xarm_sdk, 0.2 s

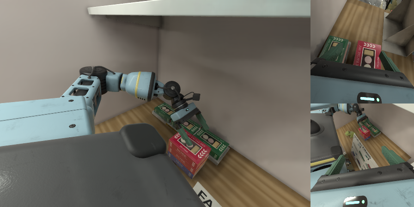R 246 -234 490, 22 79 -58, 96 -26 1, 110. L 441 260 170, 14 -77 -62, -98 -18 1, 110. Base. Head 59 37. Camera 131 75 561, 41 69 -60, 86 -51 0
right.set_servo_cartesian([246.4, -233.8, 490.1, 179.1, -54.6, 75.4])
right.set_gripper_position(850)
left.set_servo_cartesian([440.8, 259.6, 169.7, 179.2, -51.8, -78.9])
left.set_gripper_position(847)
base.move(0.0, 0.0, 0.0)
head.move(59.4, 36.7)

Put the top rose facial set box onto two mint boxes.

right.set_servo_cartesian([246.5, -234.1, 489.9, 179.1, -54.6, 75.4])
left.set_servo_cartesian([413.6, 260.8, 170.2, 178.8, -54.2, -78.7])
